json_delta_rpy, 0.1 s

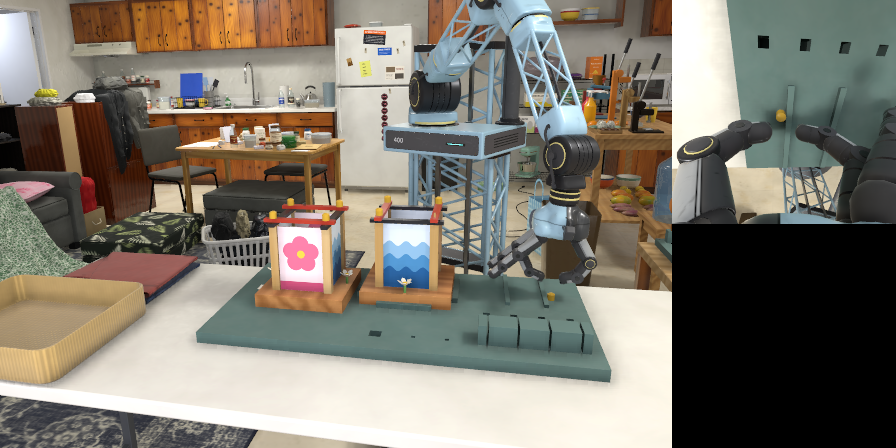R 473 565 70, 3 -6 -100, 46 -88 7, 28, tips 0 -27 158, 30 125 157, 0 24 160, -30 125 157. Base. Camera 1642 988 542, -71 -64 -27, -66 75 -3

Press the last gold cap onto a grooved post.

{"arm": {"position": {"x": -0.1, "y": 0.2, "z": -1.6}}}
